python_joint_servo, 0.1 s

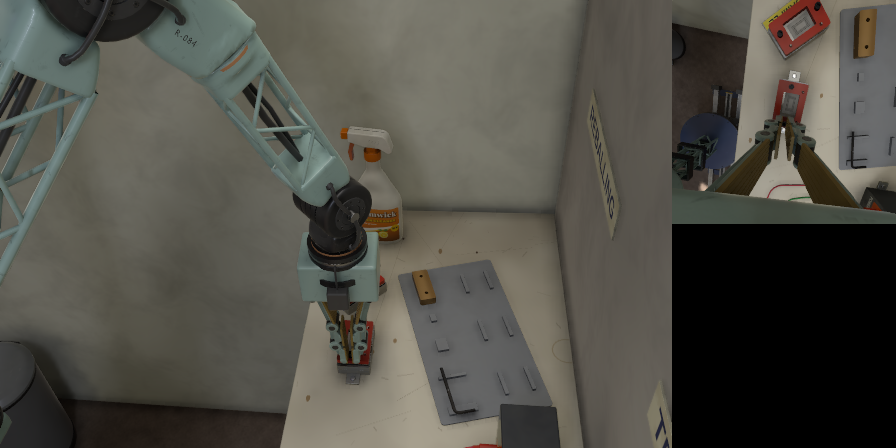R joints -46 40 117 0 23 131, 501 481 59, 0 0 -100, 100 8 0, 7. Torso joints 164. Camera 691 -274 1059, -18 72 -67, 98 16 -9
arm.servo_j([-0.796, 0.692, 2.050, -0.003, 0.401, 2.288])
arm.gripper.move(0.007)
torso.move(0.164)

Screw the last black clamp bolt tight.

arm.servo_j([-0.797, 0.692, 2.050, 0.000, 0.402, 2.654])
arm.gripper.move(0.000)
